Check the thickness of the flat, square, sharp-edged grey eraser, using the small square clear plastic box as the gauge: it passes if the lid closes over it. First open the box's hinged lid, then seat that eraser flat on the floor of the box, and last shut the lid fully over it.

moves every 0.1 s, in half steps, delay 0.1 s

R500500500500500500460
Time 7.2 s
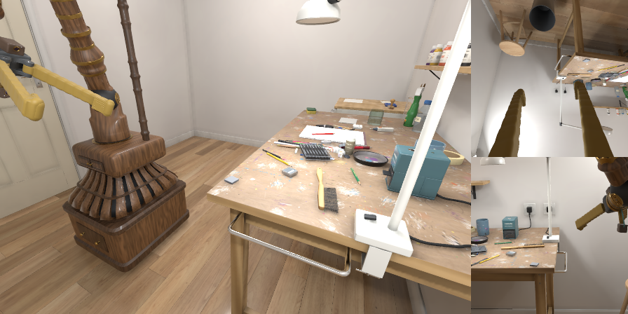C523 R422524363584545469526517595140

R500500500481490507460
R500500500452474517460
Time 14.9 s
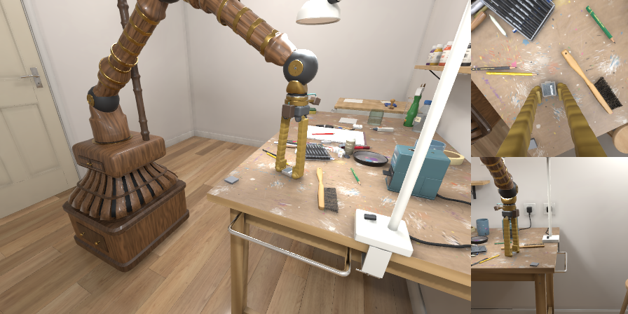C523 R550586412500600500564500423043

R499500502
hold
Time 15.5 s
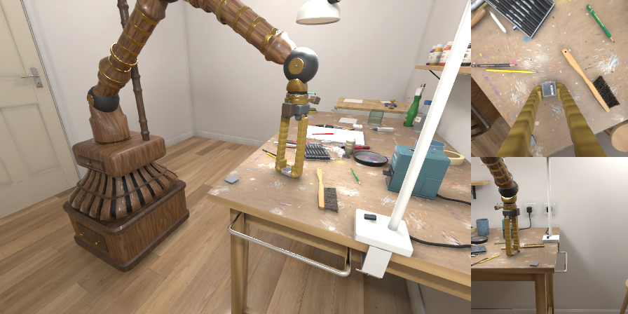C523 R549584410498600498566500425039

R458474421485484513500
R454480410485484513500
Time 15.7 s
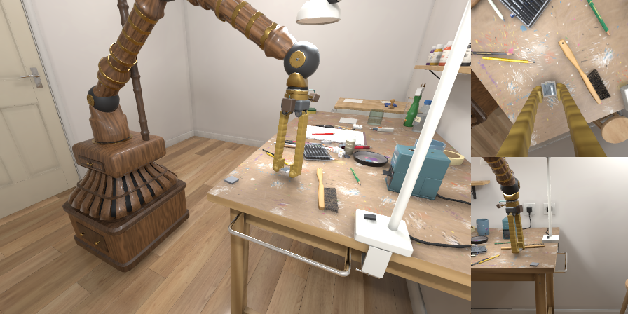C523 R544581402495600493570499428039

R452486409483484512500
R450492408482484514500
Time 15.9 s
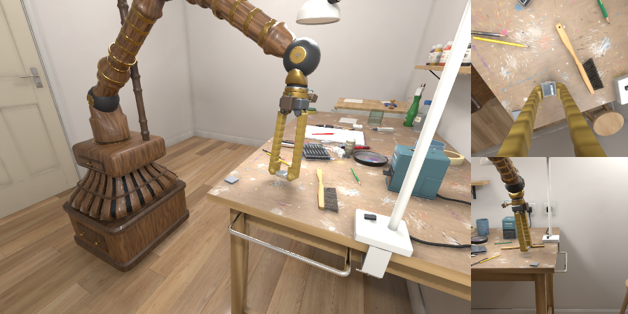C523 R540579393491599488574499433039

R452492409482484514500
R452496409482484514500
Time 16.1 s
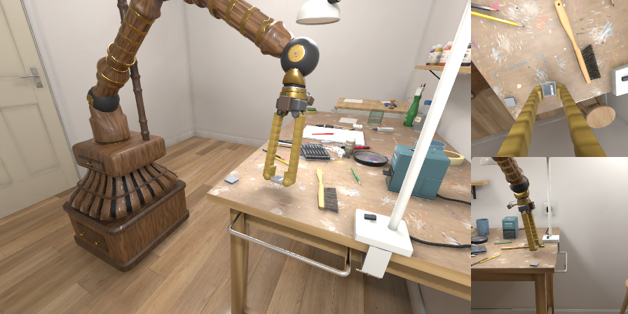C523 R534579383487598482578499437039

R453496407481484511500
R453502407481484511500
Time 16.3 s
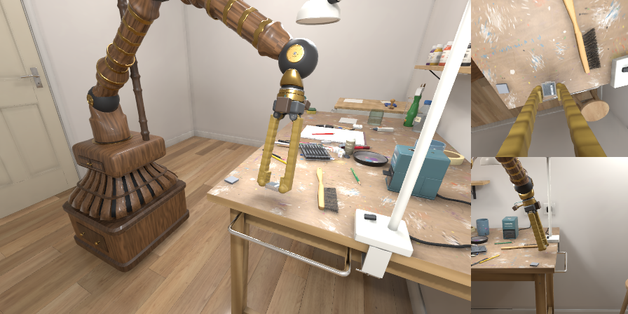C523 R529578373484596476581499442039

R455506413481484511500
R464512430483486512500
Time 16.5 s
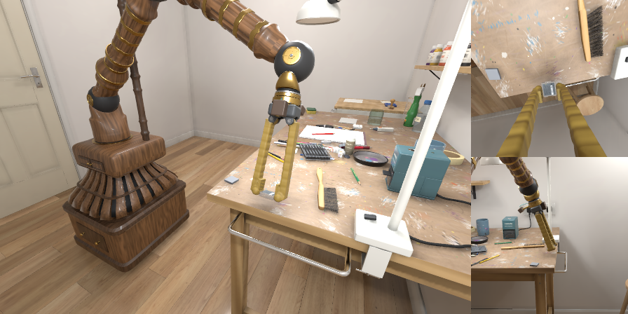C523 R524579363482594470585499447039

R476514453487488509500
R489512477490492507500
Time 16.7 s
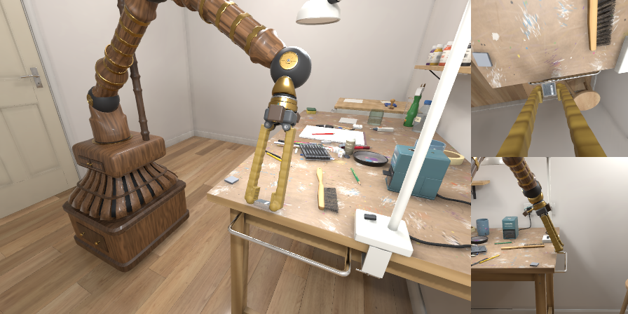C523 R520580356480591464587500451039

R497506492
hold
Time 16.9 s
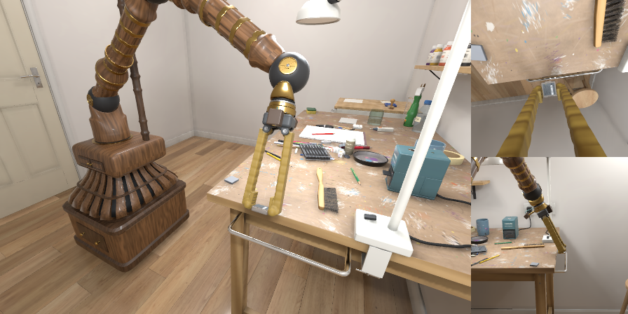C523 R520581354480590461588500453039

hold
hold
hold
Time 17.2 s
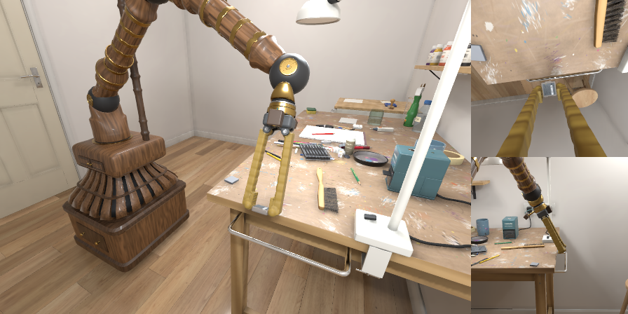C523 R520581355480590461588500453039

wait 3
R503508508503500499500
R507514514504500497500
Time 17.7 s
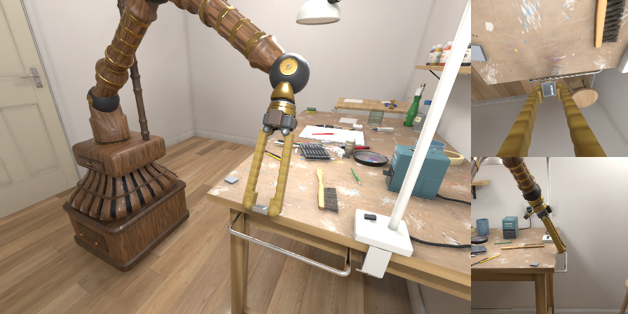C523 R520582355480590461588500453039

R505516509504500497500
R501512503504500497500
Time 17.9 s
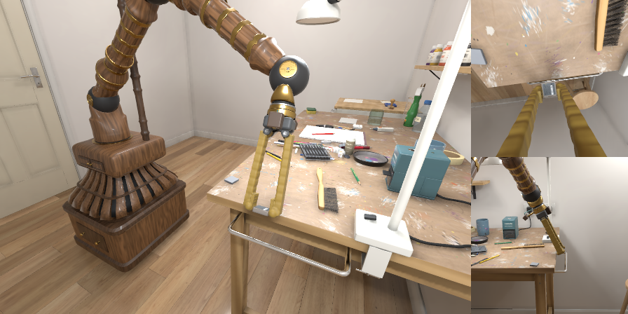C523 R520584356480590462588500453039

R499510497503500499500
R499510497499500502500
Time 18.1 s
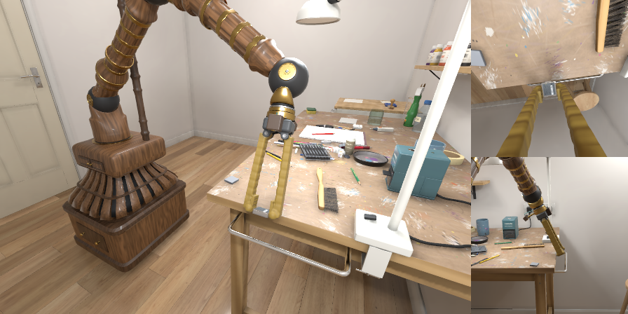C523 R520585356481591463588500453039

R499524497494500504500
R497536496489500506500
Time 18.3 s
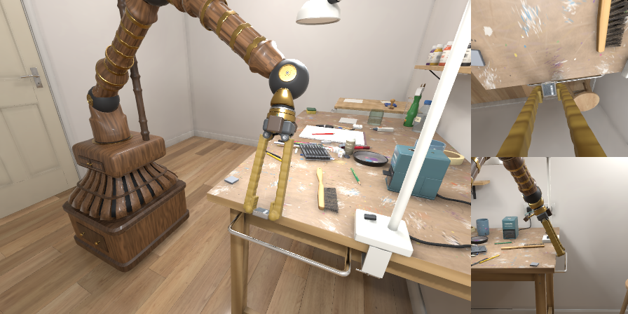C523 R520586356480591463588500453039

R496526494
R495506491495500502500
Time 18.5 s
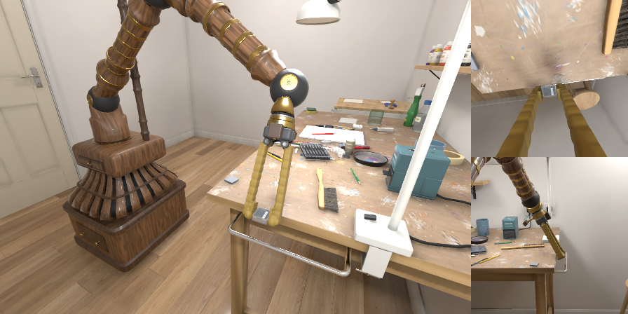C523 R520590355478589459588500453039

R496490494495500502500
R500486500494500504500
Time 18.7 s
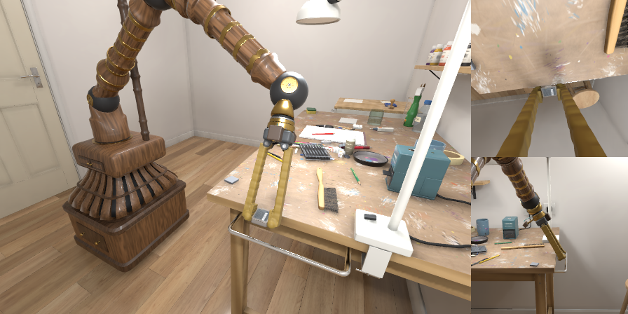C523 R519590354478588458588500453039

R505486509497500501500
R508488517505500498500
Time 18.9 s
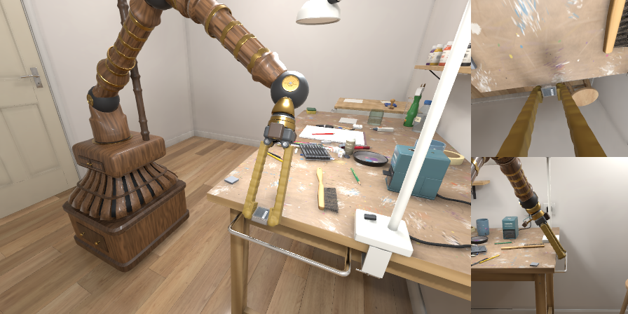C523 R520589355477587456588500453039

R509482519518500491500
R510478520532500484500
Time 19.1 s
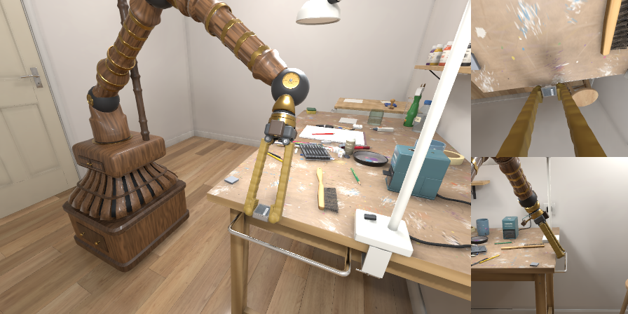C523 R520588356478588458588500453040

R512474521538500480500
R509478518535500481500
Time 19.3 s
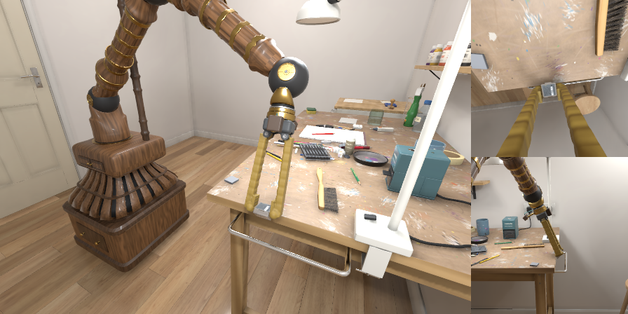C523 R522585358484594470588500453039

R500492500527500484500
R492508483518500491500
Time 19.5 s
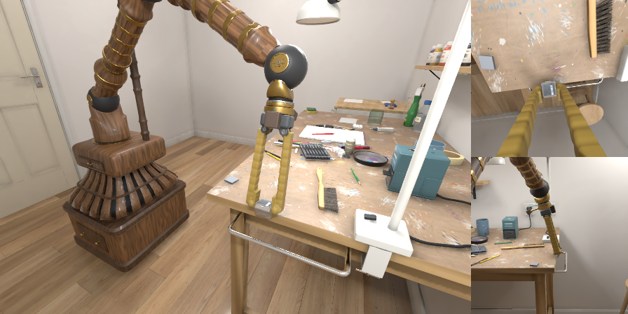C523 R522583360490598481588500453039

R486528478
R490540484498500499500
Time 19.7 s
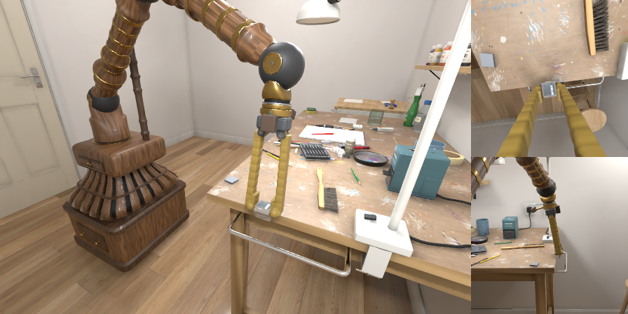C523 R521585358492599486588500453039

R496550494495500502500
R503552504495500502500
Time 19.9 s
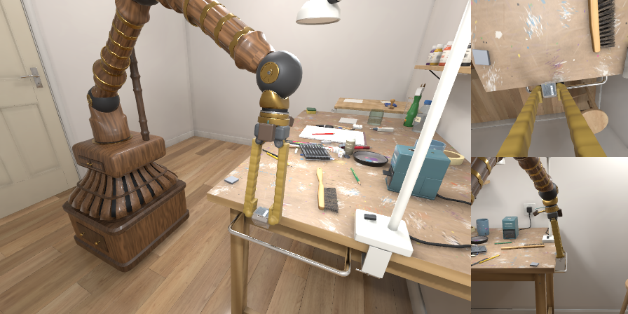C523 R520590356492599485588500453039

R502534505501500498500
R499504502510500493500
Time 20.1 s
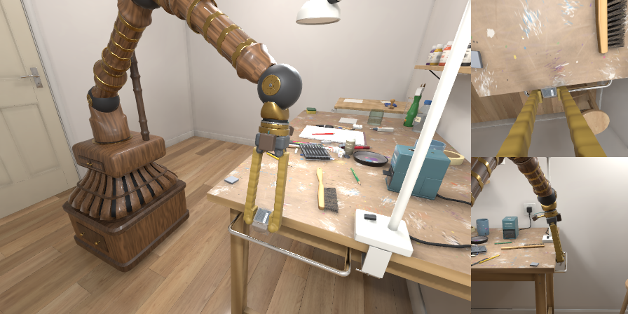C523 R521595357492598484588500453039

R495472496520500490500
R495438491529500485500
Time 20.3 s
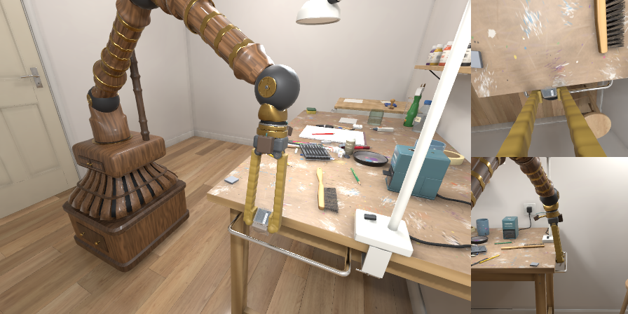C523 R521595357494599489588500453039

R500416496535500481500
R504420506538500480500
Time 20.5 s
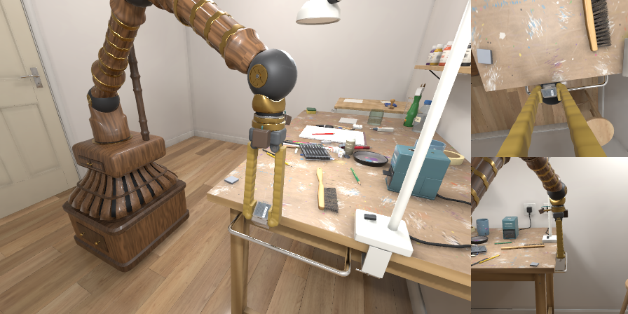C523 R520587356500600500588500453039

R514442526531504481500
R523470544524510482500
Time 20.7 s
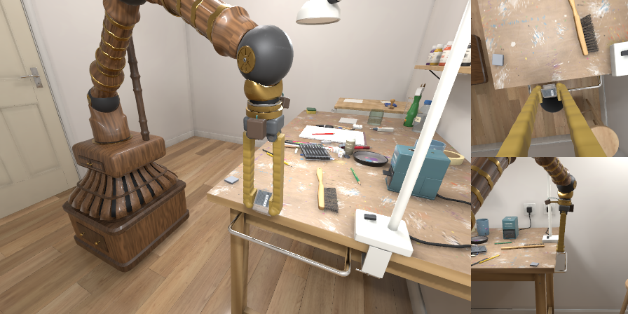C523 R521579357507599512588500453039

R533488566522514482500
R539496578525516481500
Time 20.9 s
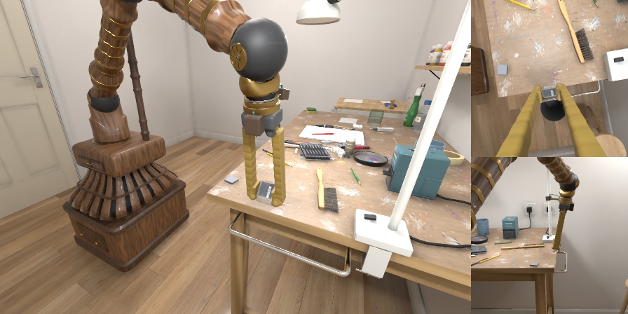C523 R524577363513597519586498449039

R542498584525516481500
R543498587525514481500
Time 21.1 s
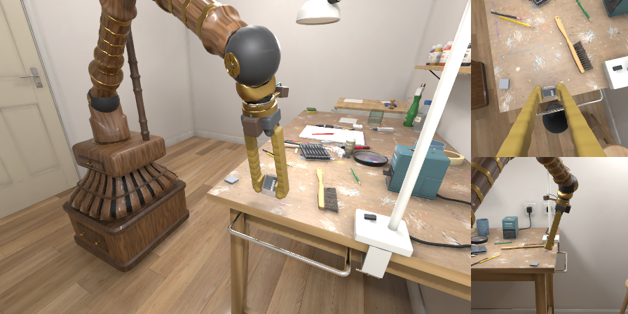C523 R528577372521594526582497444039

R545498587525514479500
R545502587525516479500
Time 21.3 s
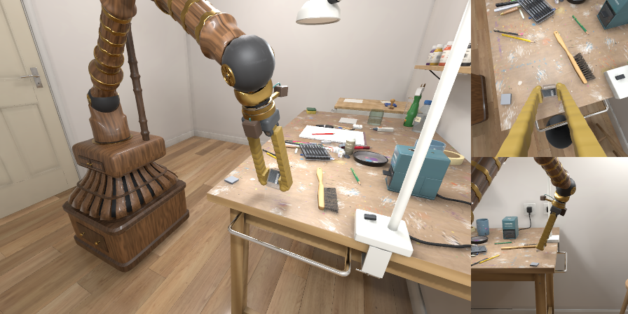C523 R533577381529590532579496439039

R543502587525516481500
R543502587525516481500
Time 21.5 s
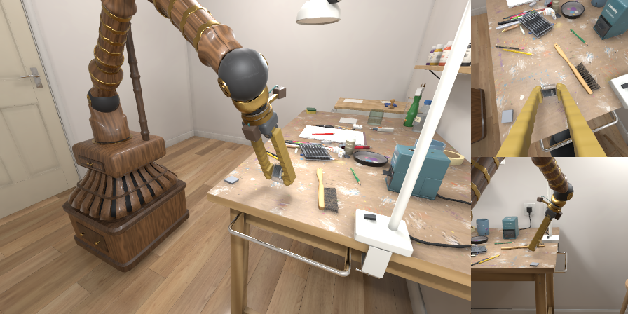C523 R538577390537585538575496434039

R543506587525516479500
R543510582525516481500
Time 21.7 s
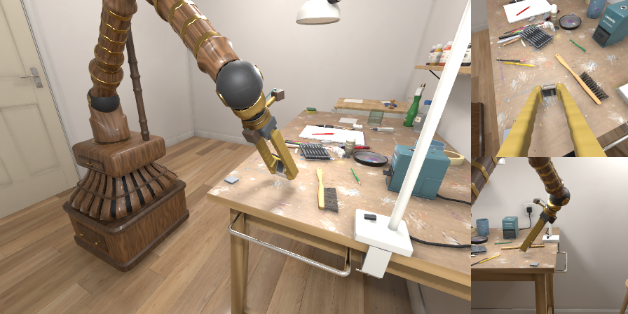C523 R543578399545579542571497430039

R534512564522514482500
R523516546518510484500
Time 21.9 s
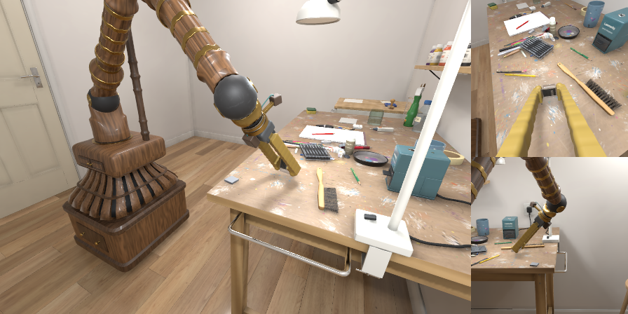C523 R547579407553572546567499425039

R510520525511506490500
R503520508
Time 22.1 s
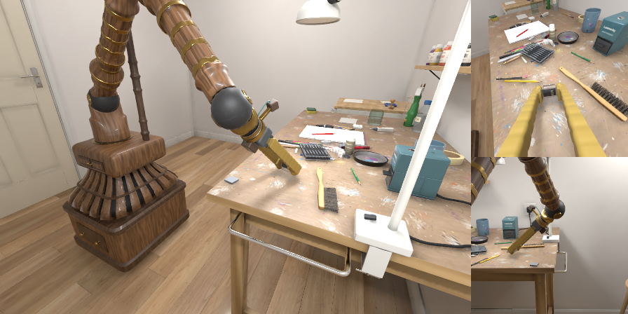C523 R549581411558566548564500423039

R500514500
R500510500
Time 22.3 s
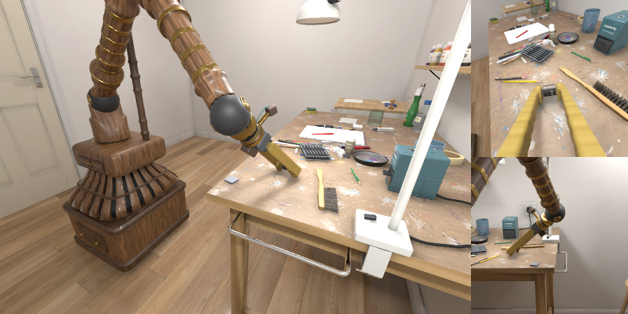C523 R549583412559565548564500423039

hold
hold
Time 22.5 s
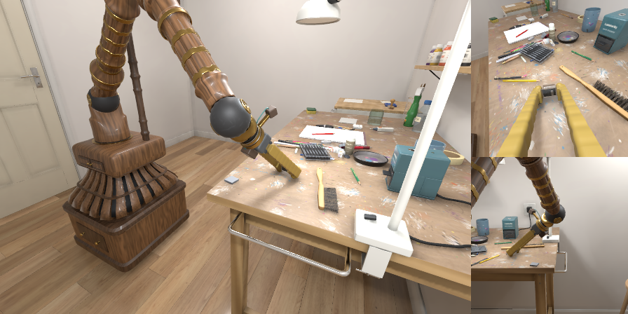C523 R549584412558565548564500423039

hold
R499500502500500500512
hold
R500498500
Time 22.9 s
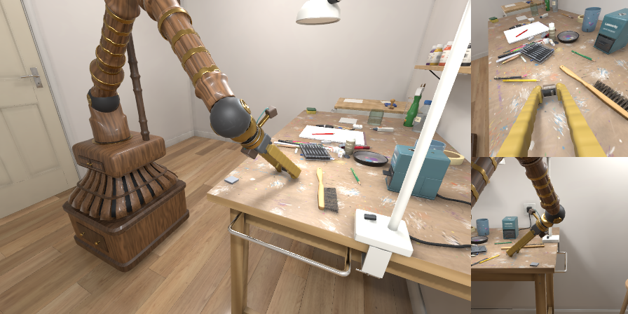C523 R549584412558565548564500423039

hold
hold
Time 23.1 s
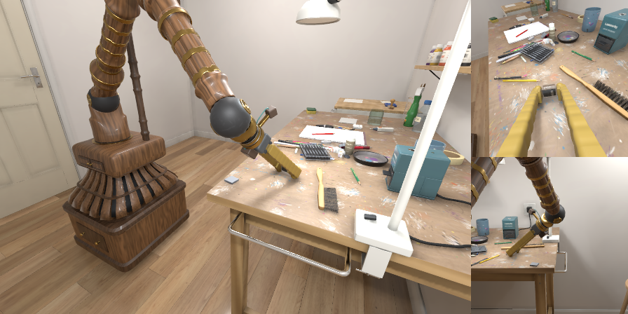C523 R549584412558565548564500423045

hold
R499492502495500506500
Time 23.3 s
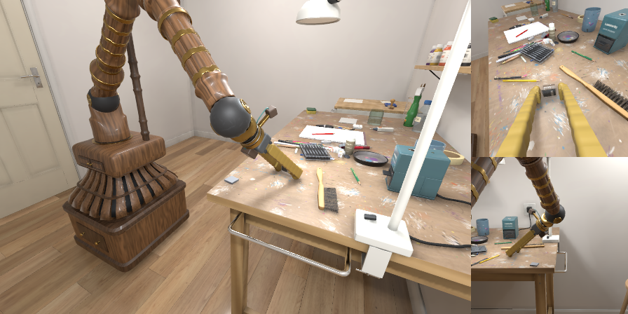C523 R549584412558565548564500423051

R503476504484500519500
R508454506478500527500
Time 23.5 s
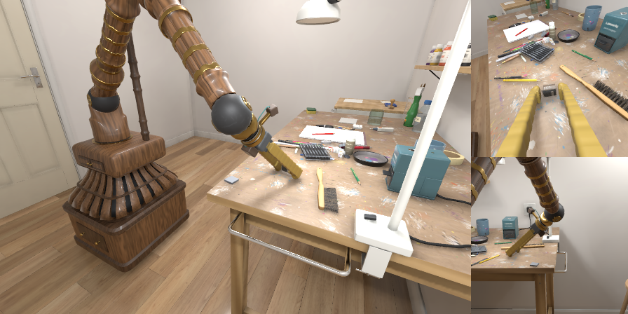C523 R549583412556569546564500423051

R511436510475500530500
R513436510474500532500
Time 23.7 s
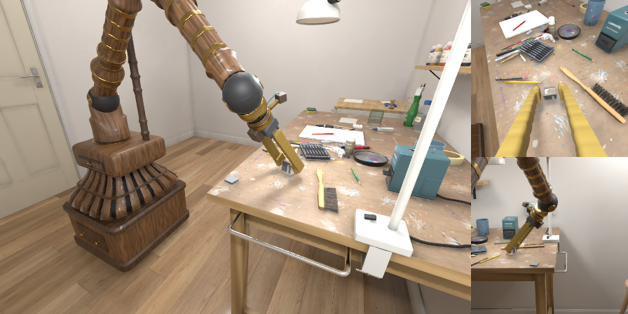C523 R550578413549578540564500423051

R515444511472500531500
R501458507476498528500
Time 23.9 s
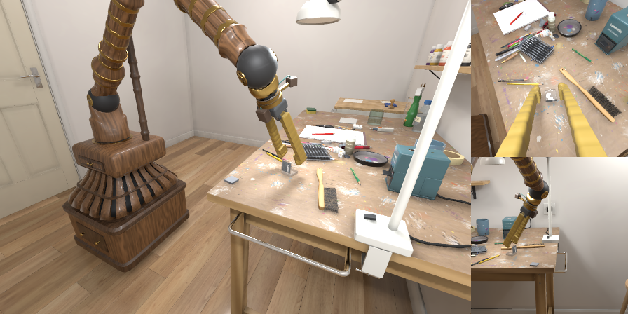C523 R552571414539586533564500423051

R477466498482496520500
R447480491487494514500
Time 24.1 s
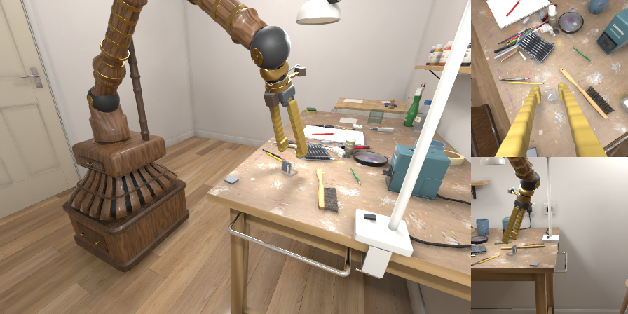C523 R551567414531592526564500424051

R421492485487492514500
R407506483486492516500
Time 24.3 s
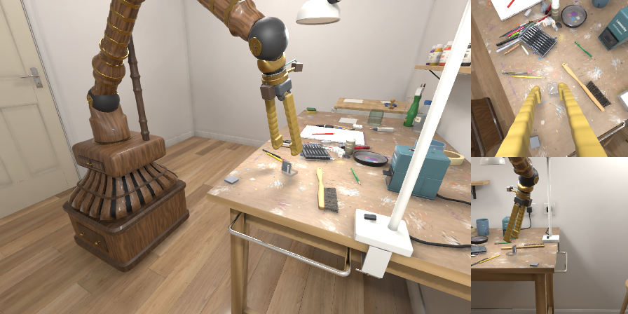C523 R544565413526594522566499425051

R405510482486492516500
R403520481486492516500
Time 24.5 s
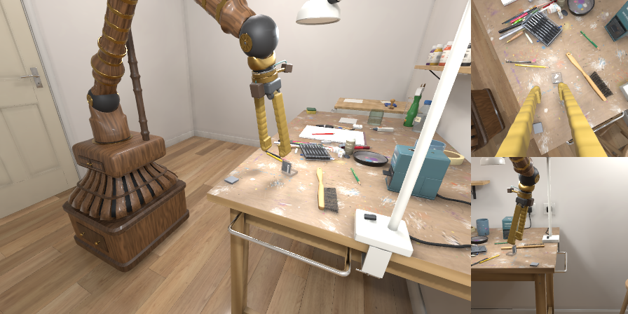C523 R534566411521596518568498427051

R406526480486492516500
R407534481486492516500
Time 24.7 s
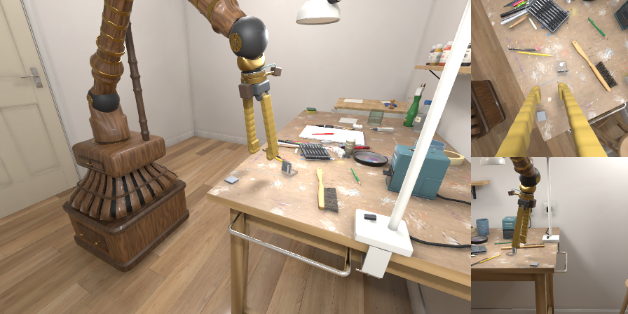C523 R524568409516598514570498429051

R411542483486492516500
R427544486488492516500
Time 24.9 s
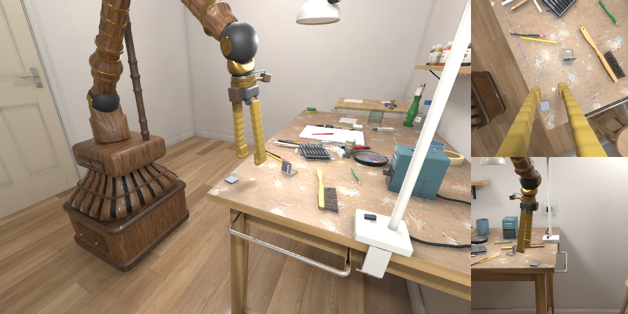C523 R514572407511599509572498431051

R453544491489494515500
R475532497492496512500
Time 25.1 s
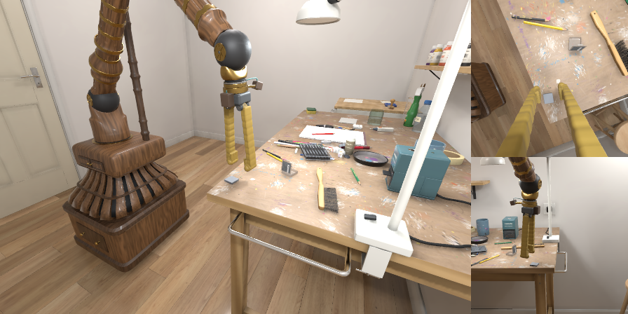C523 R508577405506600506574499433051

R491516500495498506500
hold
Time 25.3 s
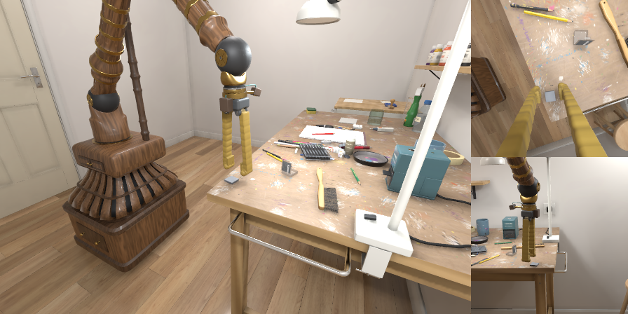C523 R505580405503600503575500434051

hold
hold
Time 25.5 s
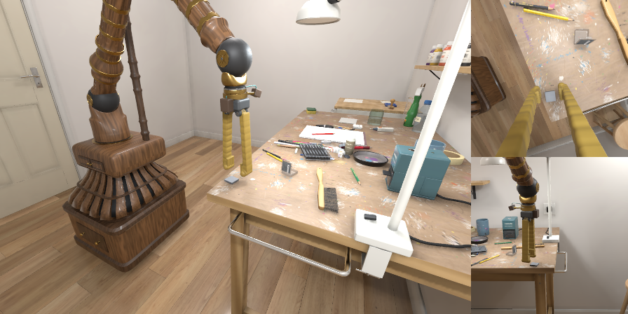C523 R506580405503600503575500434051

R498510499500498500495
R496522498
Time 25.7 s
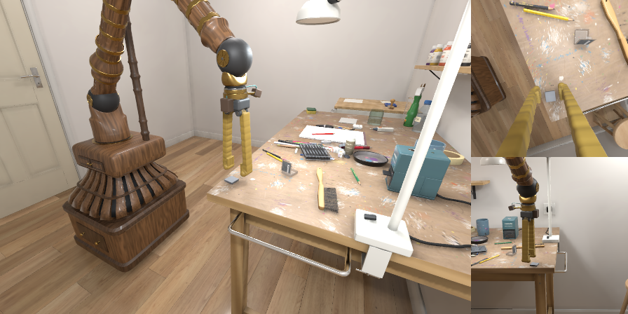C523 R506580405503600502575500434051

R496526498
R498520499
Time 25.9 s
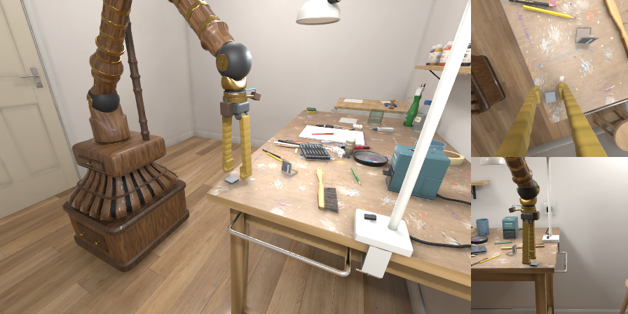C523 R505583405503600503576500435051

R498516499
R500512500
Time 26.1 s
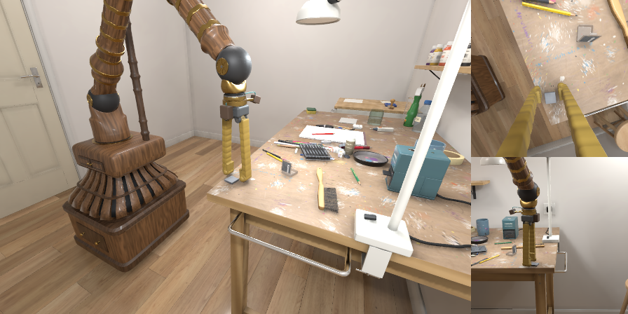C523 R505585405502600503576500435047

hold
hold
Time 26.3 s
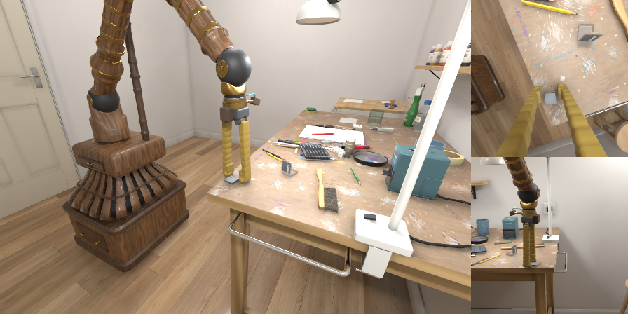C523 R505586405502600503576500435046

hold
R500500500500500500480
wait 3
